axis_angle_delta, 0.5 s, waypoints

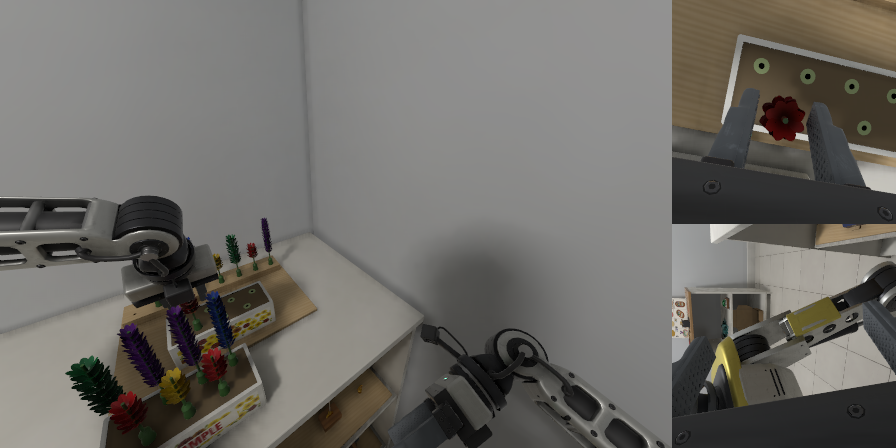R 270 -90 51, -30 85 -43, 50 -24 -83, 110. L 452 267 144, 35 25 -90, 58 -82 0, 37. Base. Camera 132 -2 456, 90 -2 -44, -3 -100 0

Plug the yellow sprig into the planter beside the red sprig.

right position: 0.0 0.0 0.0; rotation: 0.03 -0.74 0.67 0.1
left position: 7.4 2.3 2.0; rotation: 0.26 -0.49 -0.83 1.5
base: 0.0 0.0 0.0
